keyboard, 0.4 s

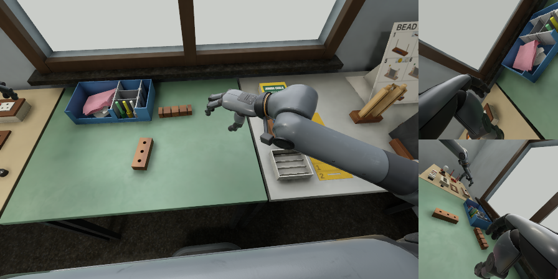R 36 433 370, -32 92 22, -77 -39 51, 64, tips 17 7 123, 27 87 124, 6 87 125, -13 40 66. L -627 418 400, -30 94 16, -8 14 -99, 80, tips 17 1 123, 28 -95 125, 6 -95 124, -13 -40 67. Base. Camera 1364, 0 83 56, 100 0 0

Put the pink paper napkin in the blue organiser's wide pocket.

esc
